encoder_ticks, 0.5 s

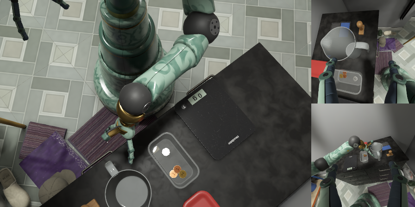R joints 51 48 -26 144 67 -75 133, 333 -59 441, 58 67 -47, 65 -73 -22, 83, tips 0 -50 96, 0 49 97. L joints 48 23 -41 82 -142 75 -100, 525 93 210, 49 -21 -84, -66 -73 -20, 83, tips 0 50 97, 0 -49 97. Torso joints 559. Camera 613 188 978, -26 -2 -97, -13 99 1
2630,2597,1751,3692,2815,1198,3561,83,0,-50,96,0,49,97,2592,2304,1578,2987,434,2900,910,83,0,50,97,0,-49,97,559

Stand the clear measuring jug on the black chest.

2630,2597,1751,3691,2814,1198,3560,83,0,-49,96,0,49,97,2573,2357,1592,3122,454,2972,960,83,0,49,96,0,-49,97,559
